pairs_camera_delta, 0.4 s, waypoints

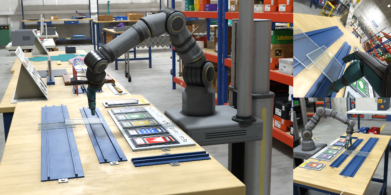R -197 44 1617, 1 98 21, -17 -21 96, 81, tips 13 -9 104, 18 89 104, 4 89 106. Base. Camera 423, -2 -98 -20

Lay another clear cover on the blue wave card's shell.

position x=-37 y=+18 z=+27 rotation rx=-0.3 ry=+1.7 rz=+0.6 thumb thumb_x=+0 thumb_y=-1 thumb_z=+0 index index_x=+0 index_y=+0 index_z=+0 middle middle_x=+0 middle_y=+1 middle_z=+0 | base forward=+0 left=+0 turn_left=+0.0
